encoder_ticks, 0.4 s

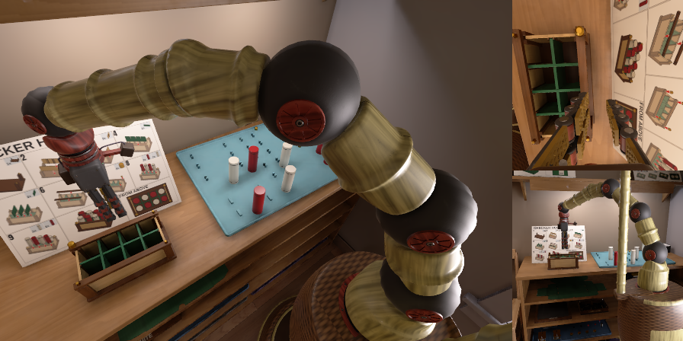R joints -45 26 19 67 0 67 -48, 522 493 938, 1 1 -100, 100 6 1, 26. Torso joints 70. Base. Camera 58 383 1458, 58 -38 -72, -49 -87 7
1535,2345,2261,2805,2046,2815,1501,26,70,0,0,2048

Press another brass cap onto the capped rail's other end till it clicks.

1641,2249,2296,2907,2044,2778,1395,26,70,0,0,2048
